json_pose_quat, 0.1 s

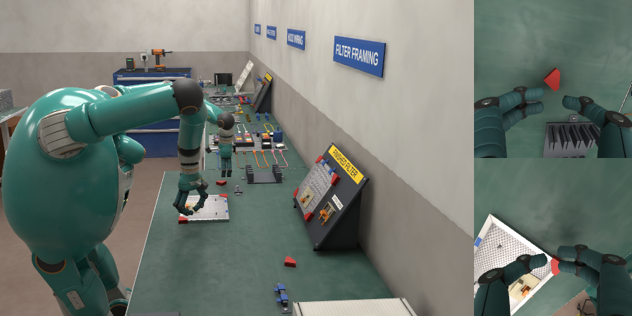R 345 -7 52, 1 2 -100, -74 -67 -2, 14, tips 0 -17 130, 12 14 130, -12 14 130. L 469 378 49, -2 14 -99, -7 99 14, 24, tips 0 21 130, 12 -20 131, -12 -20 130. Base. Camera 410 -1377 676, 6 95 -30, 100 -6 0
{"right": {"position": [0.345, -0.007, 0.052], "rotation": [0.011, -0.914, 0.406, -0.002], "gripper": 0.014, "thumb": [0.000, -0.017, 0.130], "index": [0.012, 0.014, 0.130], "middle": [-0.012, 0.014, 0.130]}, "left": {"position": [0.469, 0.378, 0.049], "rotation": [0.005, 0.035, -0.997, -0.070], "gripper": 0.024, "thumb": [0.000, 0.021, 0.130], "index": [0.012, -0.020, 0.131], "middle": [-0.012, -0.020, 0.130]}, "base": [0.000, 0.000, 0.000]}

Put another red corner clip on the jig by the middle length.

{"right": {"position": [0.384, -0.041, 0.052], "rotation": [0.018, -0.904, 0.426, -0.009], "gripper": 0.023, "thumb": [0.000, -0.021, 0.129], "index": [0.012, 0.019, 0.130], "middle": [-0.012, 0.019, 0.130]}, "left": {"position": [0.468, 0.378, 0.049], "middle": [-0.012, -0.020, 0.131]}}
